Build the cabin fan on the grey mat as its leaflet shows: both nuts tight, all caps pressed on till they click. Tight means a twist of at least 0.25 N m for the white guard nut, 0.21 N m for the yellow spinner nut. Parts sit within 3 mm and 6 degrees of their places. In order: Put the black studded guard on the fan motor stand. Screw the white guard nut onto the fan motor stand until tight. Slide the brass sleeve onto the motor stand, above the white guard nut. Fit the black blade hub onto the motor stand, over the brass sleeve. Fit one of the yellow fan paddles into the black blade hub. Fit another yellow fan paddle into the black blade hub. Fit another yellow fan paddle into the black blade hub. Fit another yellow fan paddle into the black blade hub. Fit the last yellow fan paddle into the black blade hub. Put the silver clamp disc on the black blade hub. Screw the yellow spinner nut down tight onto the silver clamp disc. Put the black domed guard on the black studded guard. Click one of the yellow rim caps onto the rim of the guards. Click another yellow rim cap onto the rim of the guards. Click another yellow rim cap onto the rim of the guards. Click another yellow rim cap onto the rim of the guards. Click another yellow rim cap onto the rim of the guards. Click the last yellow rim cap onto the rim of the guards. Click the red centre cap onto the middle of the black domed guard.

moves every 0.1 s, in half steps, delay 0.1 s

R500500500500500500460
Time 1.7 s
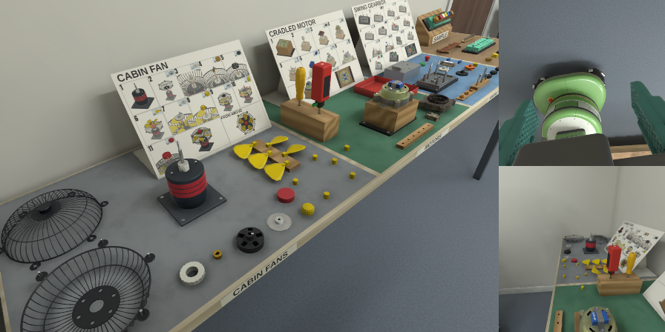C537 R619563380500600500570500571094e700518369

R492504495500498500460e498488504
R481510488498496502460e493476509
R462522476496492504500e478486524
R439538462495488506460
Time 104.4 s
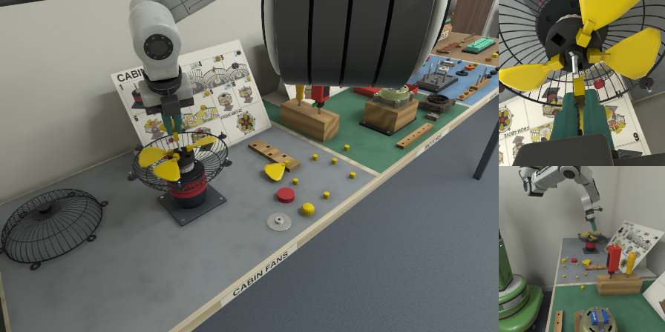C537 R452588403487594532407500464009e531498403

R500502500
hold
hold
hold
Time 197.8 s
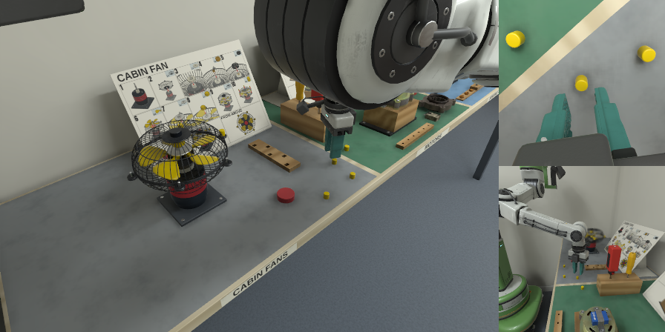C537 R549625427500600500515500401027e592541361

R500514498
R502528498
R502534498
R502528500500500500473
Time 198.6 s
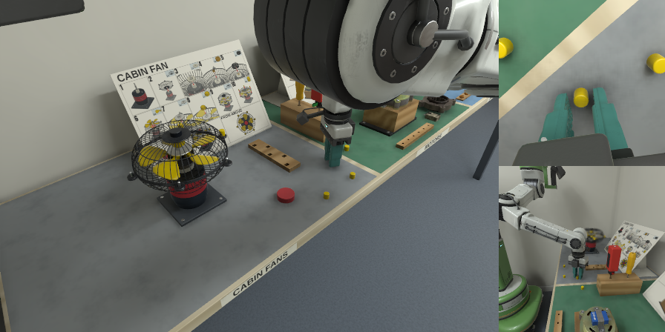C537 R549633427500600499515499401015e590544362

hold
hold
hold
R500486500
R500468500
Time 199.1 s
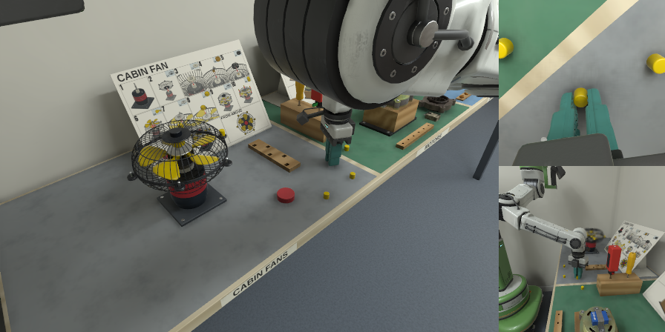C537 R550632427500600500515500401013e591544362

R498438498500502500500
R490414497500504500500e516460496
R470398495500508500500
R448398493500512500500
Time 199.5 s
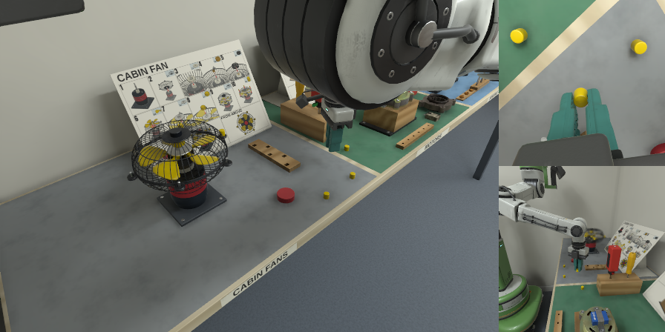C537 R547616426500600500512500401013e593536361

R427408489500512500500
R409424485498512500500
R397438484498512500500
R391448484500512500500
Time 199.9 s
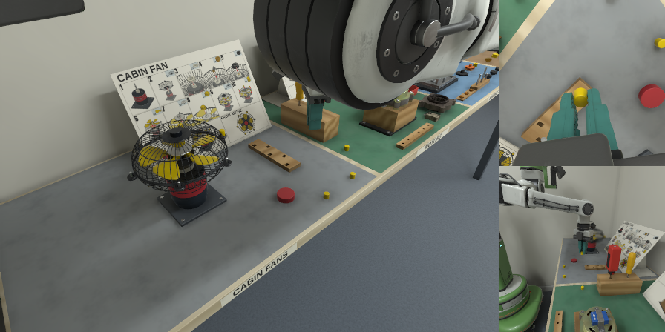C537 R529599424500600500503500400013e590527369

R387456481500512500500e450494558
R383462483500514500500e444494561
R383468483500514500500e431492566
R383470483500512500500e428492563
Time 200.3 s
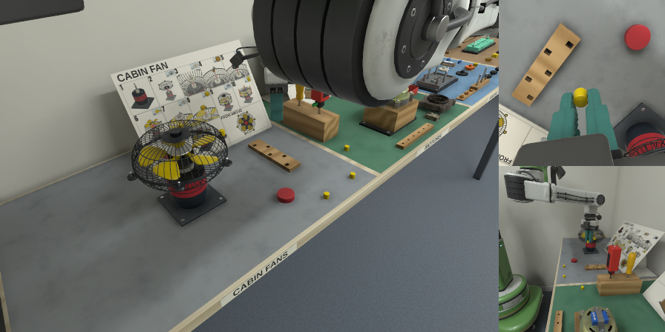C537 R505591420501600500493500400013e578525382

R381470481500512502500
R381472481500512502500
R381474481500512500500
R381474483500512500500
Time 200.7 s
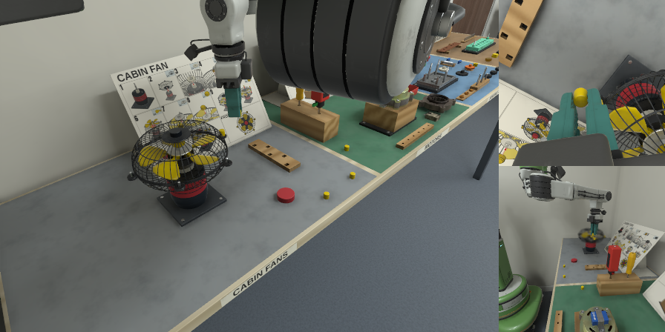C537 R480585416500600500485500401013e560523395

R381474483500512500500
R381476483500512502500
R379480481500512502500
R379486481500512500500
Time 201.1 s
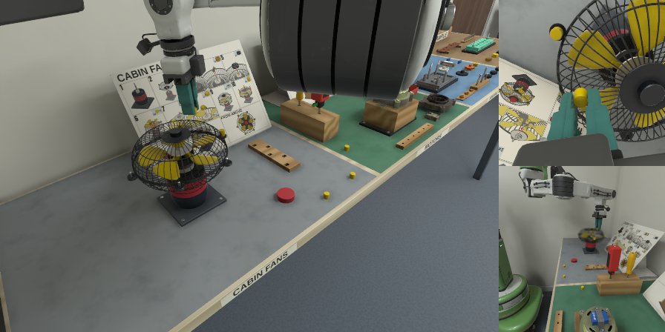C537 R455580412500600499476499403013e537521403

R379498481502512500500
R383510481502512502500e389512508
R403530485502512502500
R429546489500510500500
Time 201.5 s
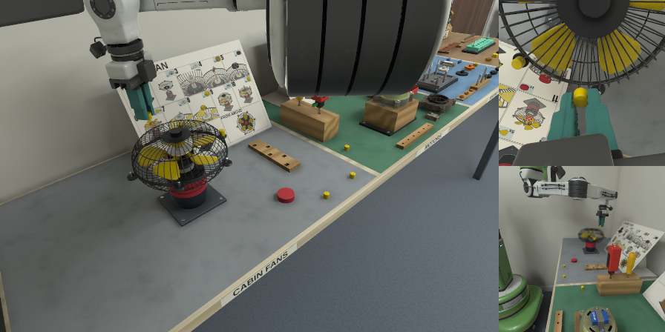C537 R431582408500600500467500405013e514522405

R460546494500508500500
R484536496
R496520500502502502500
hold
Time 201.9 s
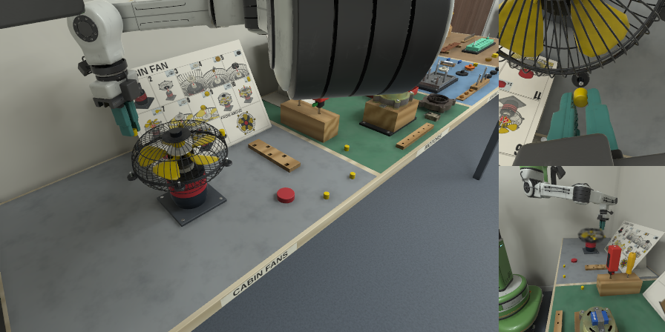C537 R426590407500600500464500407013e508526404

hold
R502500500
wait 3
R500508500
R500518500
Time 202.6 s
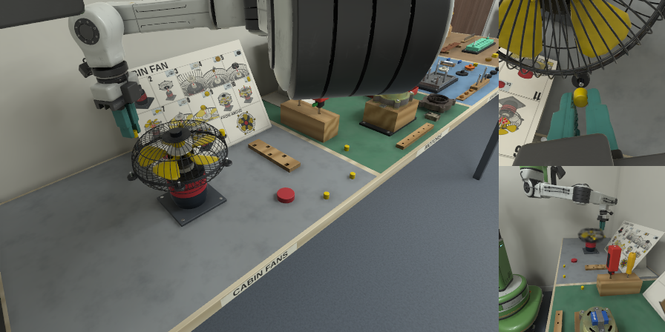C537 R426590407500600500464500407013e508527404

R500524498
R500522498
R500520500
R500518500
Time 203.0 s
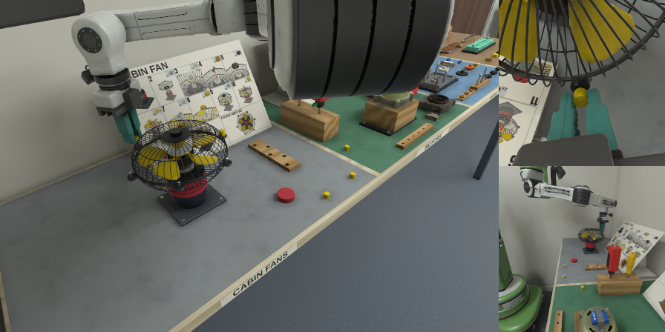C537 R426595407500600500464500407013e508529404

R500518500
R500516500
R500508500
R500504500
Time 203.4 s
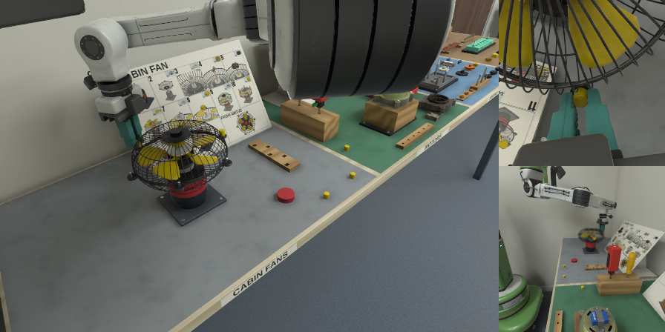C537 R426597407500600500464500407013e508530403

R500500500
R500496500
hold
R500494500
hold
hold
R500494500500500500511
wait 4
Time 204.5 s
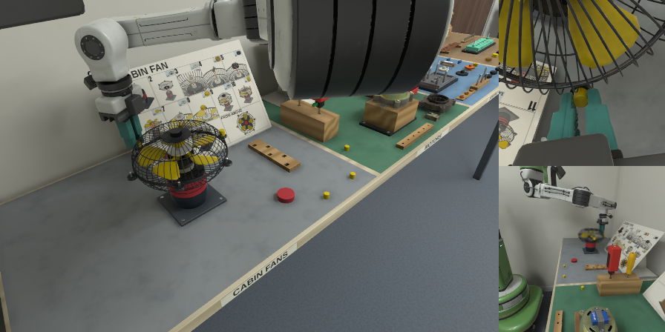C537 R426597407500600500464500407015e508530404

R500498500
R500492500
R500478500
R508456501
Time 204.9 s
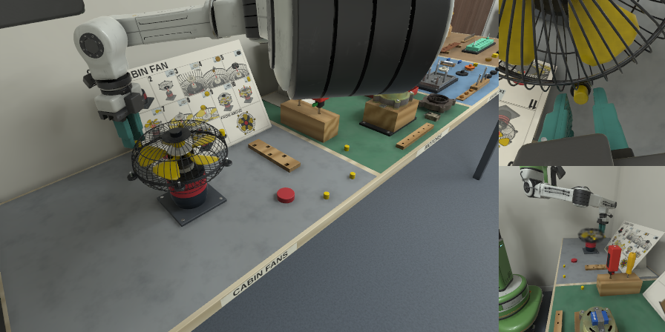C537 R426595407500600500464500407024e508529404

R520436504500498500500
R547434511500498500503
R580448520500498500500
R606468526500498500500e603490498
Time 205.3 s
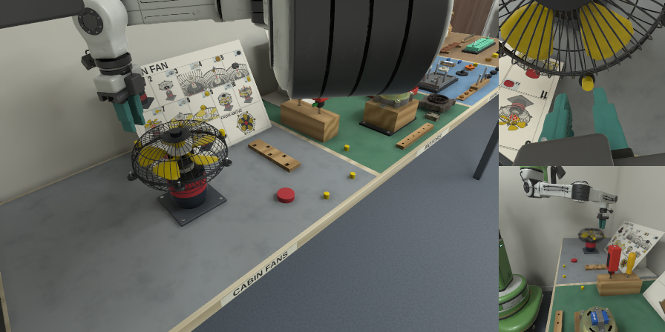C537 R433583409500600500465500406024e518522405

R620486529500496500500
R624502530498496500500
R624508532
R624514530500498498500
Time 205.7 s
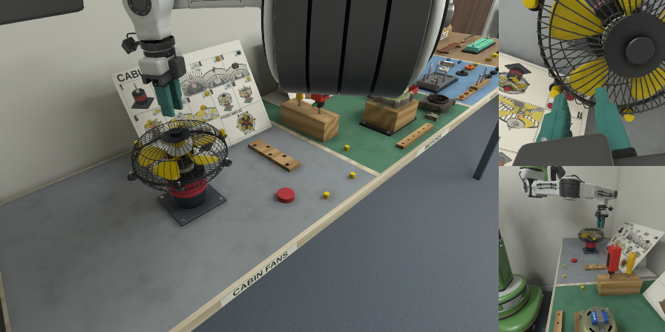C537 R457581415499600500467500406027e542522401

R624518530500496498500
R622520530
R622520532498498500500
R622522530500496500500e585514448
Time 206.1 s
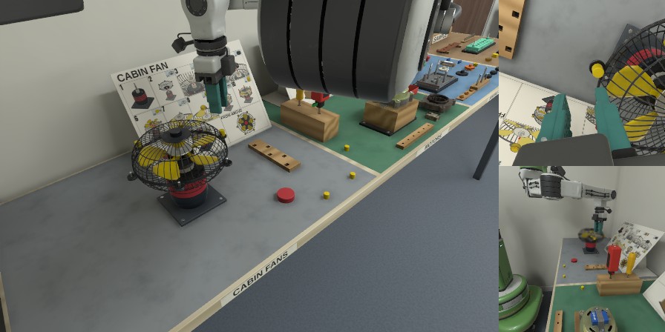C537 R483585422500600500469500405027e563523393

R622522530
R622522530500498500500
R622524530500498498500
R622526530500496498500
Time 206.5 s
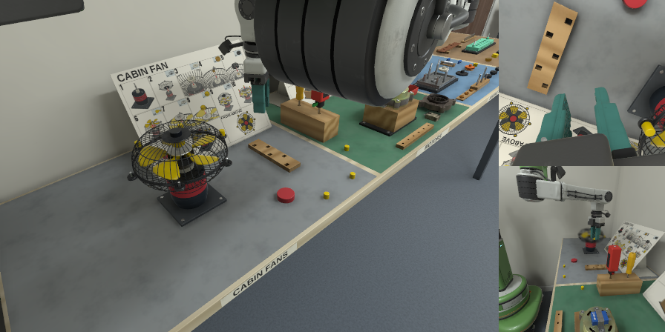C537 R509590428499600500471500404027e579525381

R622526530
R622528530500498500500
R620532529500498500500
R618538529500496500500e525522464
